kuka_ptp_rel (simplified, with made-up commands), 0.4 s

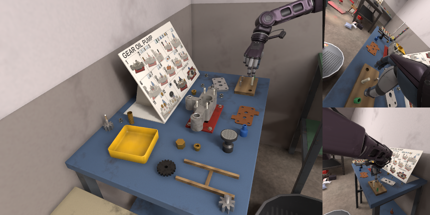R joints 96 84 -111 113 118 -55 -63, 374 -271 85, 0 0 -100, 21 98 0, 62, tips 13 2 105, 20 76 106, 5 78 105, -8 34 55, -18 33 50. Torso joints 681. Base. Camera 357 645 518, 38 -73 -57, -91 -40 -10

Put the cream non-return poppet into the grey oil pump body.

GRIP(29.1)
SET_thumb({thumb_x 0.0, thumb_y 11.9, thumb_z 0.2})
SET_index({index_x -0.1, index_y -15.2, index_z 0.1})
SET_middle({middle_x -0.1, middle_y -14.8, middle_z 0.1})
